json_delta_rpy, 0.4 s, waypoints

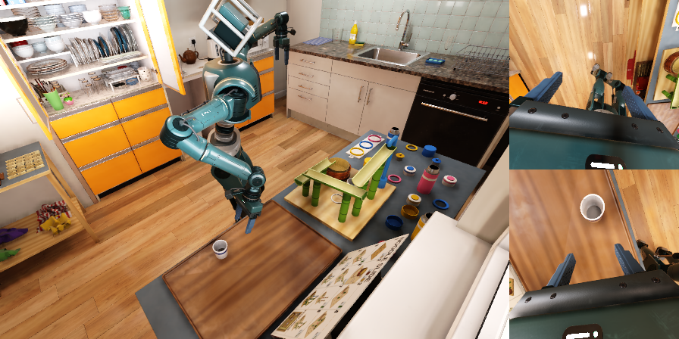R 55 -547 134, -31 -18 -93, -50 86 0, 73. L 302 359 472, 1 0 -100, 34 -94 1, 110. Base. Camera 131 -1189 896, -2 79 -62, 100 -3 -6

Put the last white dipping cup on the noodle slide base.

{"right": {"position": {"x": -89.2, "y": -41.5, "z": -34.4}, "rotation": {"roll": -2.1, "pitch": 3.3, "yaw": -18.4}}, "left": {"position": {"x": -0.2, "y": -0.2, "z": -0.5}}, "base": {"forward": 0.1, "left": 0.1, "turn_left": 0.0}}
